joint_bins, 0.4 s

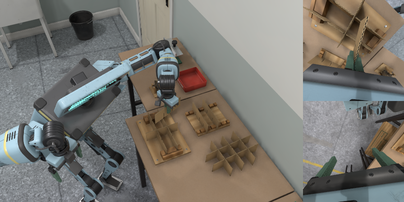R joints 40 131 35 117 146 -100 43, 312 -299 332, 0 0 -100, 0 100 0, 110. L joints 143 60 -91 121 -74 98 -47, 431 272 138, 1 0 -100, -95 32 -1, 2. Torso joints 297. Base. Camera 912 -611 1323, -37 56 -74, 86 51 -4

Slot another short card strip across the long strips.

128 128 128 127 128 128 128 255 128 123 131 157 135 120 103 1 127 128 128 128
